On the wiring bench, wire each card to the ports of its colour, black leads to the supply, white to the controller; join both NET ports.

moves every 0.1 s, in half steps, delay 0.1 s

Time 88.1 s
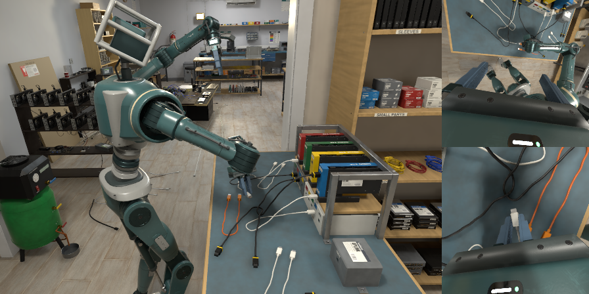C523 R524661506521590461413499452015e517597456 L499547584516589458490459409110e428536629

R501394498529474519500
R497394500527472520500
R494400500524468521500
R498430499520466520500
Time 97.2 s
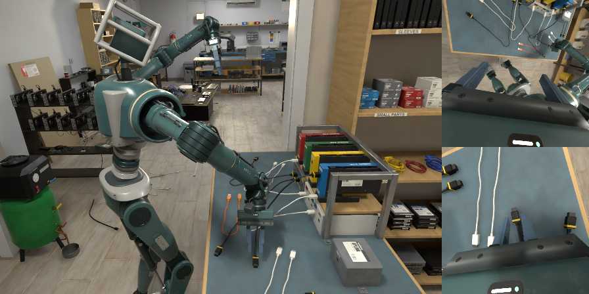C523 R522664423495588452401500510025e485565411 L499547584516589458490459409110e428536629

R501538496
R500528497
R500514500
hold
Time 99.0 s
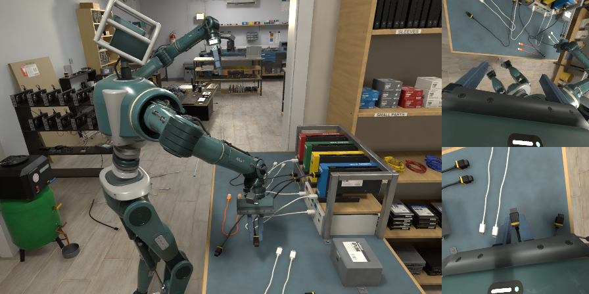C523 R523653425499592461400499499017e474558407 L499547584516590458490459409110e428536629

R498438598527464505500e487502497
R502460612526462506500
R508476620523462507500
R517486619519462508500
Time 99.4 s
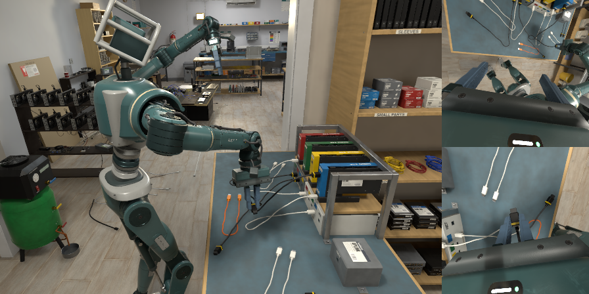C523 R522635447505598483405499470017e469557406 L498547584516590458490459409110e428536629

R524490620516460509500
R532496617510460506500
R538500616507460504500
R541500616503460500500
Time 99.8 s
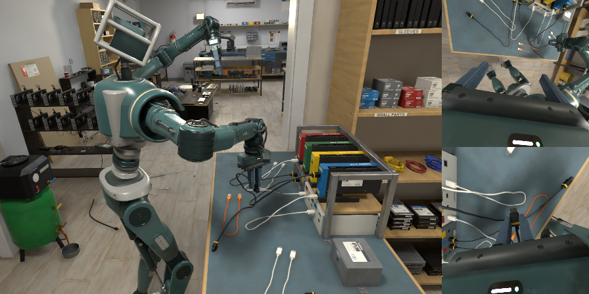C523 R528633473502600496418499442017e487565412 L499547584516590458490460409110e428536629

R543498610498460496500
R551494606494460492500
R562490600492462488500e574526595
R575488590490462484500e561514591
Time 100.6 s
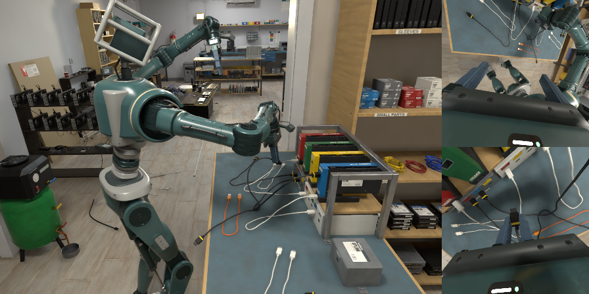C523 R553630515518598492462500407017e519578450 L499547584516590458490460409110e428536629

R561588523496468471500
R543610511496470473500
R529614503498474475500
R518596497500482482500
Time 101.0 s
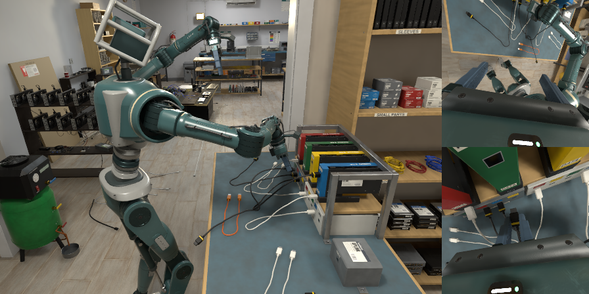C523 R571648524541591495490500401017e521585457 L499547584516590458490459409110e428536629

R511568496501492490500e495520503
R505538497
R503516497
R500506497
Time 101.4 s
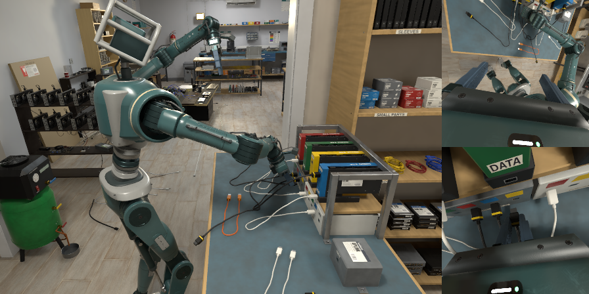C523 R574663524550587499498500400017e519591458 L499547584516590458490460409110e428536629

hold
hold
hold
hold
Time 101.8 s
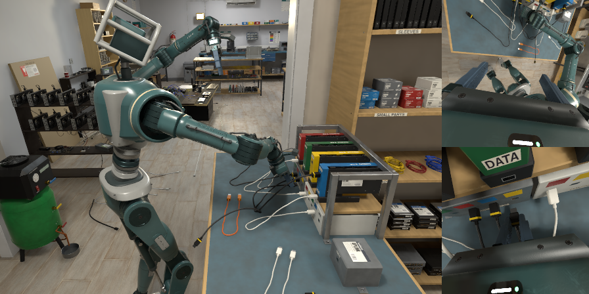C523 R574664523550587499498500400017e519591458 L499547584516589458490459409110e428536629

hold
hold
hold
hold
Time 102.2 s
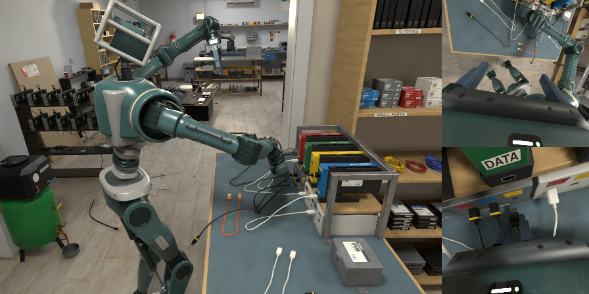C523 R574664523550587499498500400017e519591458 L499547584516589458490459409110e428536629

hold
hold
hold
hold
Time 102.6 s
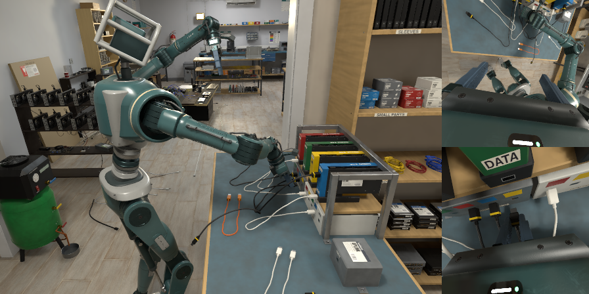C523 R574664523550587499498500400017e519591458 L499547584516589458490459409110e428536629

hold
hold
hold
hold
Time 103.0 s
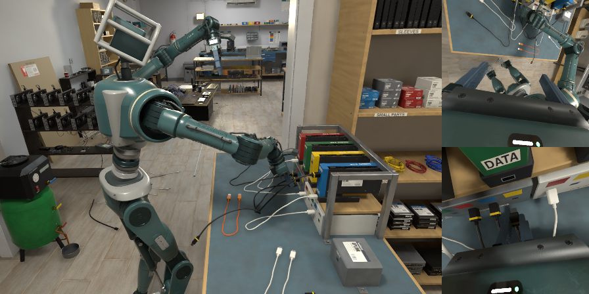C523 R574664523550587499498500400017e519591458 L499547584516589458490459409110e428536629

hold
hold
hold
R501500498500498500500
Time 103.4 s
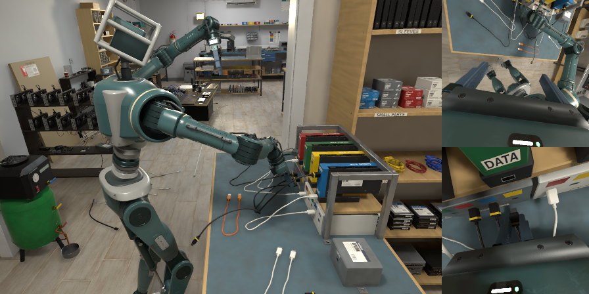C523 R574664523550587499498500400017e519591458 L499547584516589458490459409110e428536629

R505498497
R507498495
R508498494
R508498494
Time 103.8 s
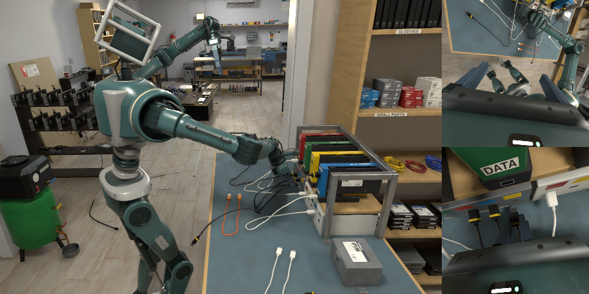C523 R575663522549587499499500400017e519591458 L499547584516589458490459409110e428536629

R508498496
R508498496
R507498495500498500500
R508498496
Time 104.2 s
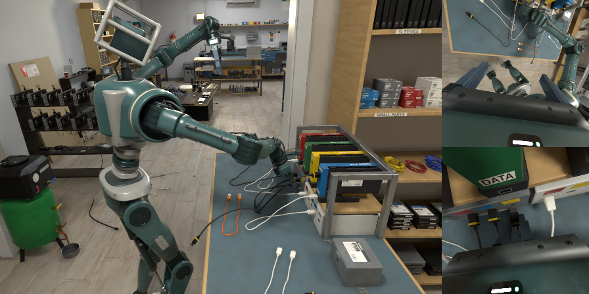C523 R576663521549587500499500400017e519590458 L499547584516589458490459409110e428536629

R510498498
R510500501
R510500501
R510500501
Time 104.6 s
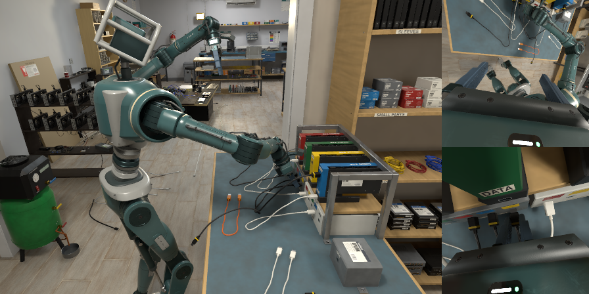C523 R578663521549587500500500400017e519590458 L499547584516589458490459409110e428536629

R514500499
R517500499
R520500498
R525500498
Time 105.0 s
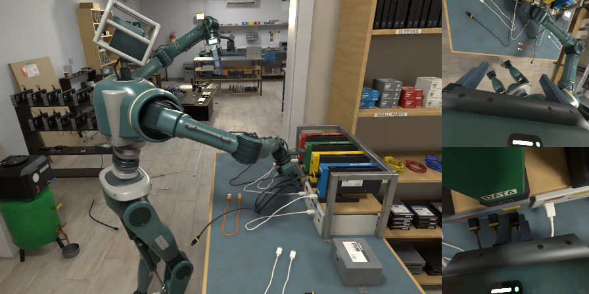C523 R579663521548588500500500400017e519590458 L498547584516589458490460409110e428536629

R527500499
R528502498
hold
hold
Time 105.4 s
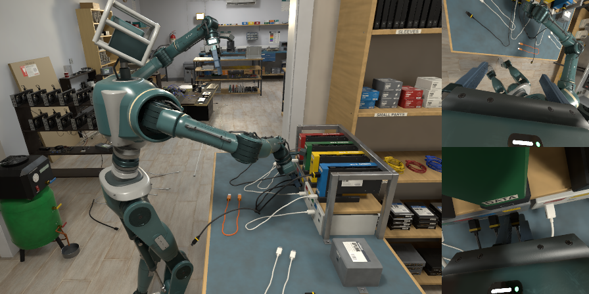C523 R580663521548588500500500400017e520590459 L498547584516589458490460409110e428536629

hold
R508500499
R500500500
R497500500
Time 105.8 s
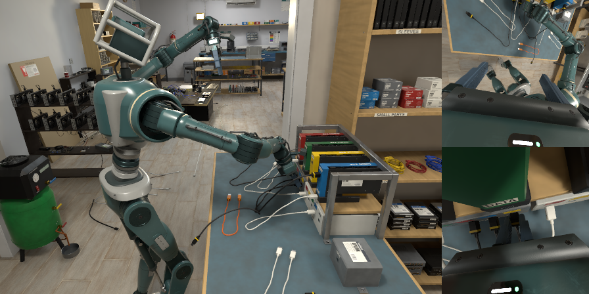C523 R581663521549587500500500400017e520590459 L499547584516589458490459409110e428536629

hold
hold
R498500499500500500510
hold
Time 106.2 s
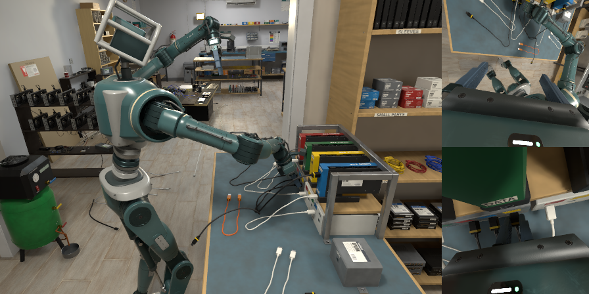C523 R581663521549587500499500400017e520590459 L499547584516589458490459409110e428536629

hold
hold
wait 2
R496486502
R492466501
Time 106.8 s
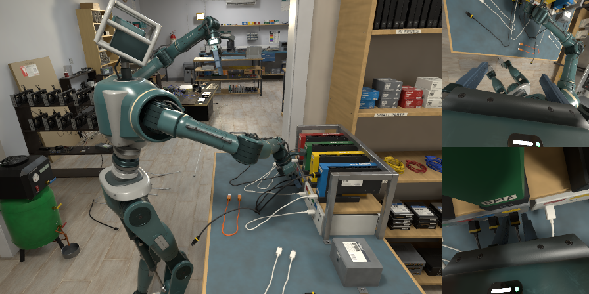C523 R580663521549587500499500400027e519590458 L499547584516590458490459409110e428536629

R483430501499494504500
R473400498498488512505e500452466
R463390482500484516500e495446454
R458400459499480517500e482452438
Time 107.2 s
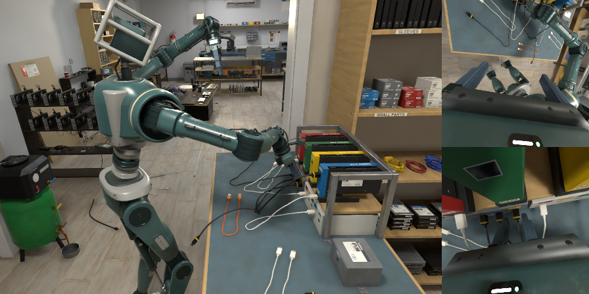C523 R577651521547588501503500400027e520584454 L499547584516589458490459409110e428536629

R457426430497476519500
R458454404496476520500
R460476390494474519500
R461486385494472516500
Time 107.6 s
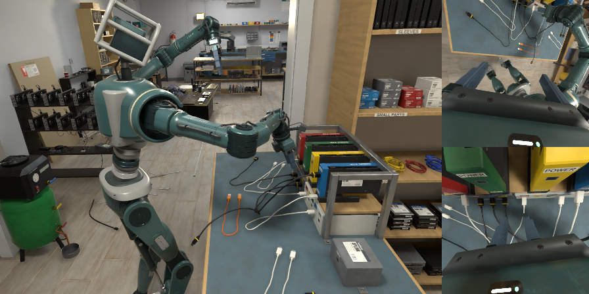C523 R567631506533594506520499402032e513575437 L499547584516589458490459409110e428536629

R461492383495472512500
R461492383496472507500
R461490383496472505500
R461490385497472500500
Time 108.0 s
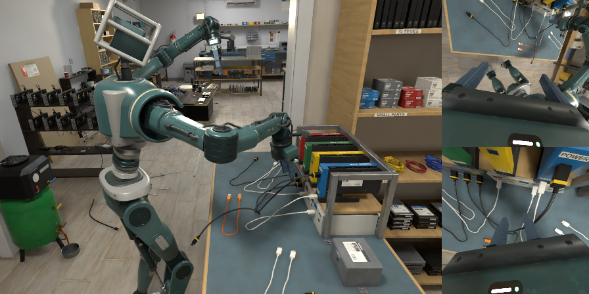C523 R559629481523597509541499409032e497570419 L499547584516589458490459409110e428536629

R461492385501472496500e402476446
R461496388504472493500
R463512392505472491500
R465536399506474490500
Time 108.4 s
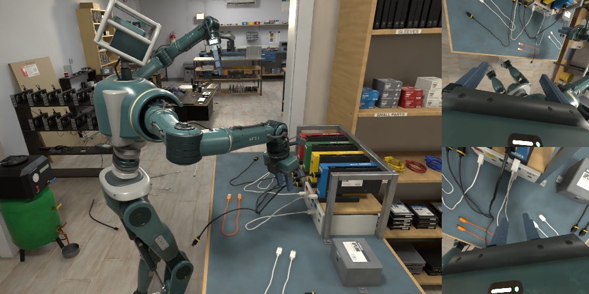C523 R550627455523596515560499420032e475564407 L499547584516589458490459409110e428536629

R474568420508476488500
R482594440510476488500e470520493
R487608460510478488500
R491610471509480489500
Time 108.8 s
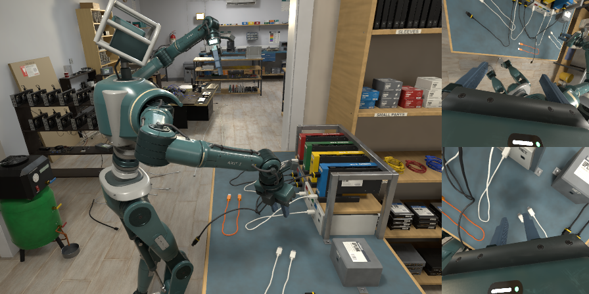C523 R544641437527592527573498432032e461564403 L498547584516589458490459409110e428536629

R493592481505486494500
R493568486503492497500
R496538492501496498500
R498516496
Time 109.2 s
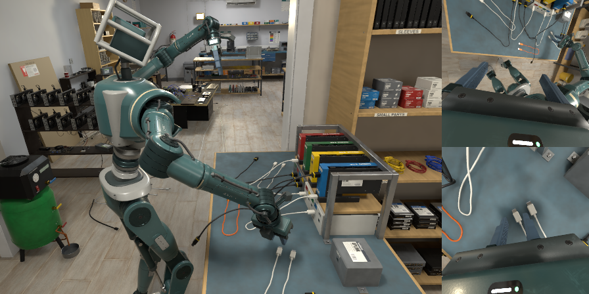C523 R542661432529589535580498440032e464570403 L499547584516589458490459409110e428536629

hold
hold
hold
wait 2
R503512505502500501500
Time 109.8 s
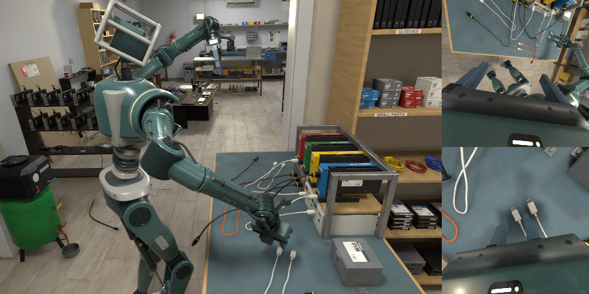C523 R542663432529589535580498441032e465571404 L499547584516589458490459409110e428536629

R508524509502500504500
R509534508502500504500
R505538504502500504500
R502528501
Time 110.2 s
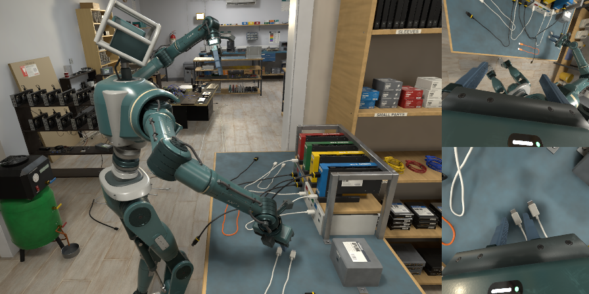C523 R543668433527589536580500441032e469573405 L499547584516589458490459409110e428536629

R500514500
R498506499
hold
hold
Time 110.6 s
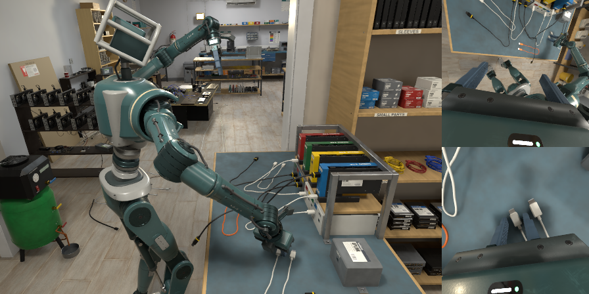C523 R543672433526589537580501441032e472574406 L499547584516589458490459409110e428536629

R502500501500500500468
hold
R500500500
hold
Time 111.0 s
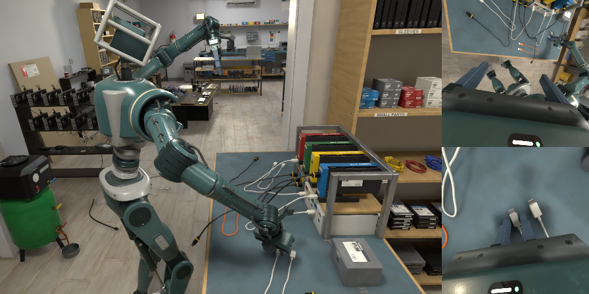C523 R543672433526589537580501441021e472574406 L499547584516589458490459409110e428536629

hold
hold
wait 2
R497484500
R489466504499500502500
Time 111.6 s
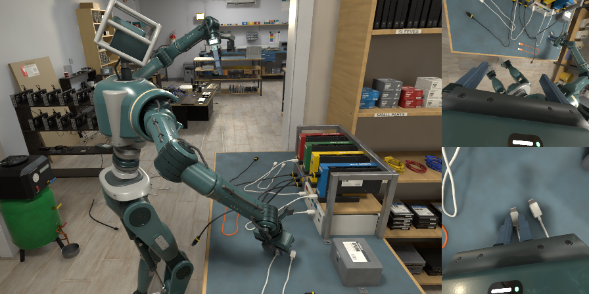C523 R543671433526589537580501441015e472574406 L499547584516589458490459409110e428536629

R467442508492506506500e458466485
R445422516484512513500e444446486 Le500500500
R420434526480516517500
R405460540479518519500
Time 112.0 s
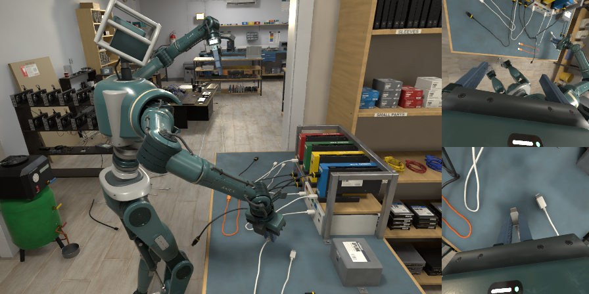C523 R534658436522594527577501436015e463566403 L499547584516590458490459409110e428536629

R414470561480520520500e489462504
R433468582482522521500e515486504
R457466597485522521500e550506509
R476464606485524521500e581522513
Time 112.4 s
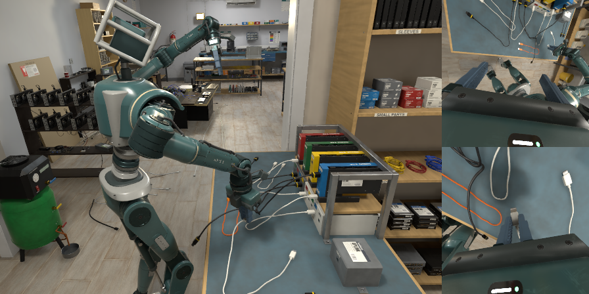C523 R517650451511599510566500425015e460557403 L499547584516590458490459409110e428536629

R496468610487526518500e603542524
R513472611493526515500
R534478608497526510500
R555486602499526504500
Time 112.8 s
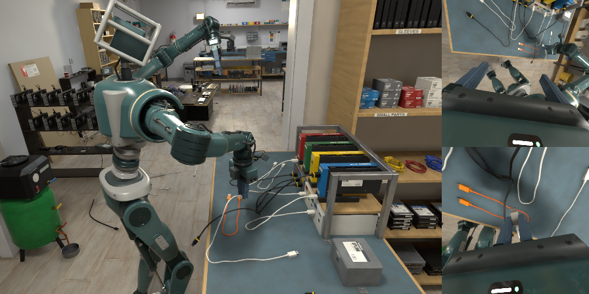C523 R517643475499600500551501414015e481565409 L499547584516590458490459409110e428536629

R577486589503528497500
R595480570503528490500
R606470548506526484500
R611464526508524478500
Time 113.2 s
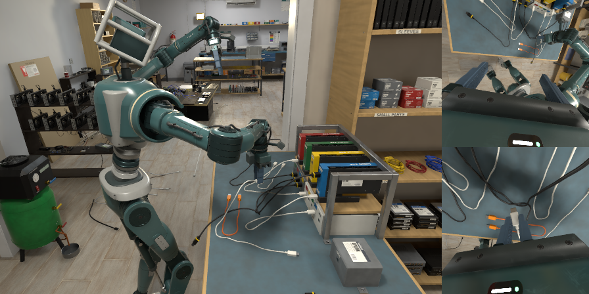C523 R536639493503600501531500405015e502572423 L499547584516590458490460409110e428536629

R616466512508524472500
R617480505505524470500
R602524500503522469500
R581570498503520469500e514516520
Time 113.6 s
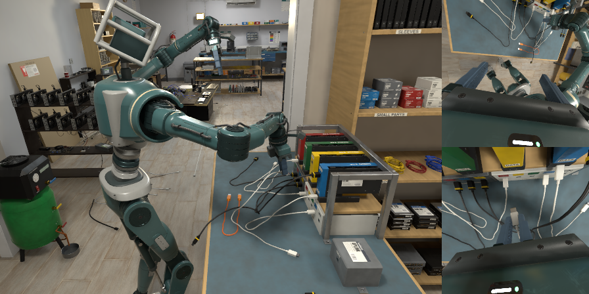C523 R561634496523597503513500401015e508574430 L499547584516590458490460409110e428536629

R554600496503518469500e510522516
R532606496501514472500e509530518
R518590497500508482500
R510564498501504490500
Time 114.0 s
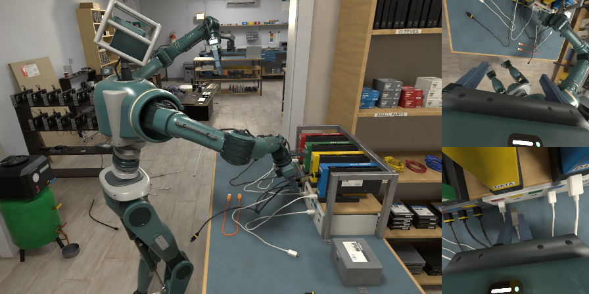C523 R572655496543590500500499400015e511579435 L499547584516590458490460409110e428536629

R504536498
R501518498
hold
hold
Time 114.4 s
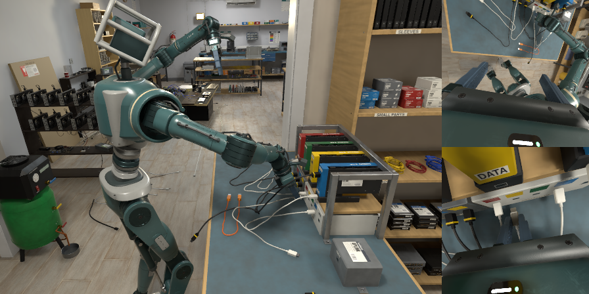C523 R573662496546589500499500400015e512582437 L499547584516590458490459409110e428536629

hold
R498500499
hold
hold
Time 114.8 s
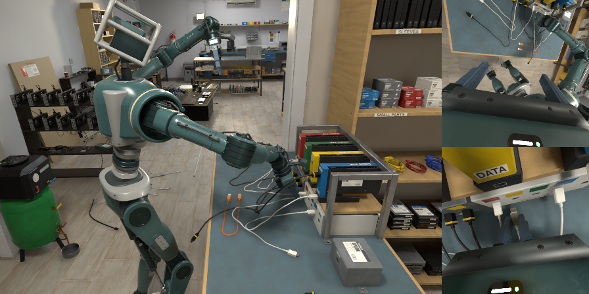C523 R573662495546589500499500400015e512582437 L499547584516589458490459409110e428536629

hold
hold
hold
hold
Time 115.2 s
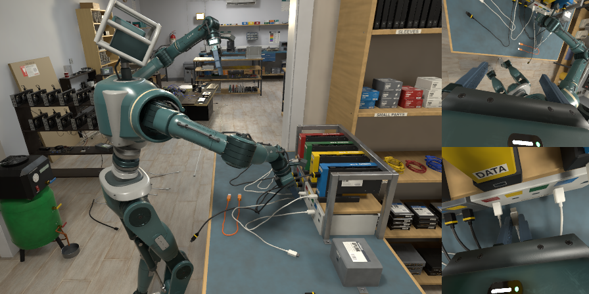C523 R573662495546589500499500400015e512582437 L499547584516589458490459409110e428536629

hold
R504500498
R507500495
R507502495
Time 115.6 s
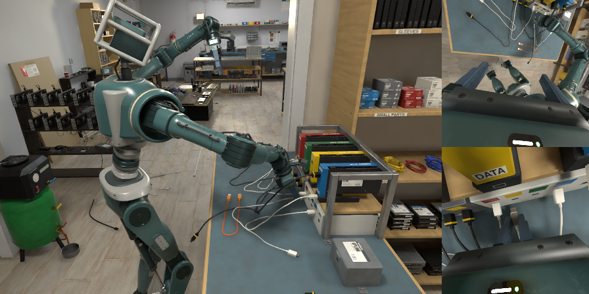C523 R573662495546589500499500400015e512582437 L499547584516589458490459409110e428536629

R508502494
R508500496
R508500496500502500500
R508500496
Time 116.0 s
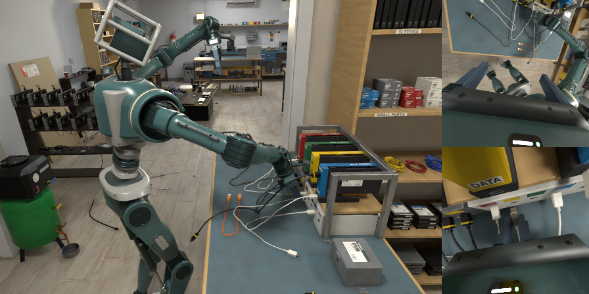C523 R575662494546589499499500400015e512582437 L499547584516589458490459409110e428536629

R508502496
R510500498
R510500498
R510500501
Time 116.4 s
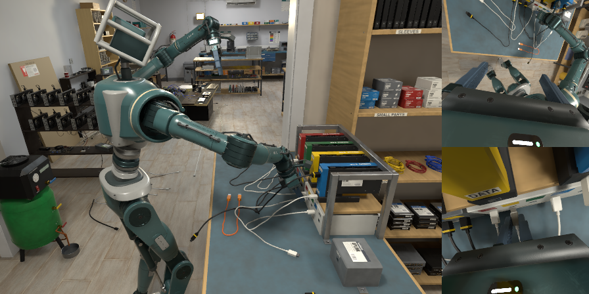C523 R577662493546589499498500400015e512583438 L499547584516589458490459409110e428536629

R510500501
R511500499
R514500499
R517500499
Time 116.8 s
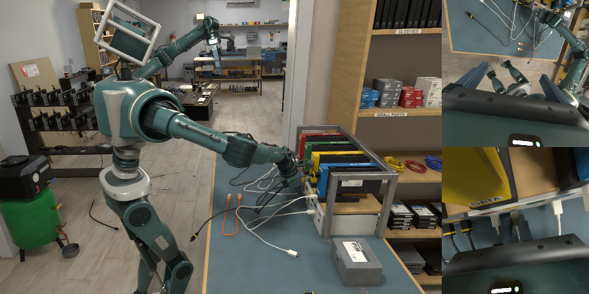C523 R578662493545589499499500400015e512583438 L498547584516589458490459409110e428536629

R520500498
R523500498
R523500498
hold
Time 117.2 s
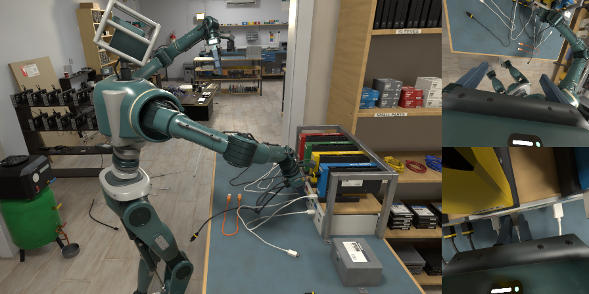C523 R580662493544590499499500400015e513583439 L498547584516589458490459409110e428536629

hold
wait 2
R508500499
R500500500
R498500499
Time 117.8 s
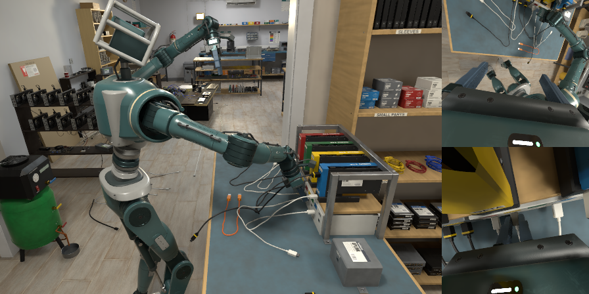C523 R580662493545590499499500400015e513583439 L498547584516589458490459409110e428536629

hold
hold
R500500500500500500510
hold
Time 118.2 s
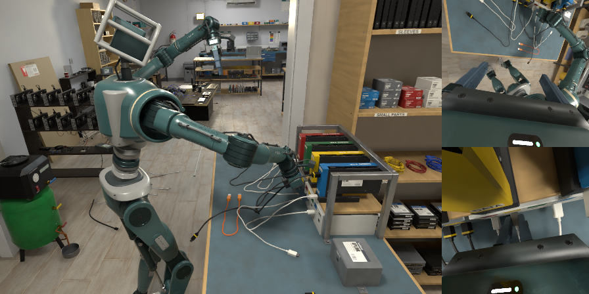C523 R580662493546589499499500400015e513583439 L499547584516589458490459409110e428536629

hold
hold
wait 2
R496486499
R492464501
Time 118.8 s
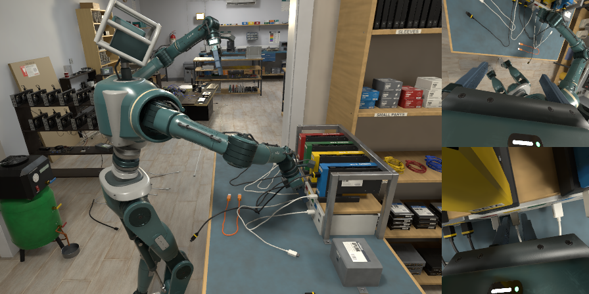C523 R580662493546589499499500400025e513583439 L499547584516589458490459409110e428536629

R484428500500504506500
R477398499501508511500
R468384494501510514500
R460386485500512518500
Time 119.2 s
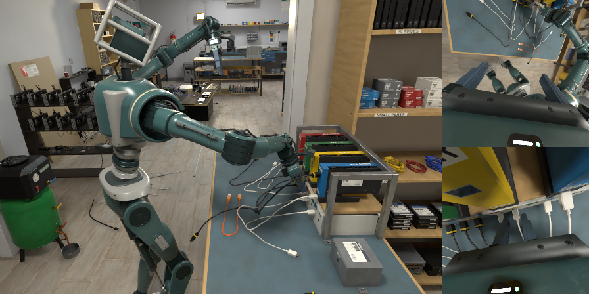C523 R576647493542591498496500400025e511578435 L499547584516589458490459409110e428536629

R446400465502514520500
R432418445503516518500
R422442426501518514500
R420462411500518513500
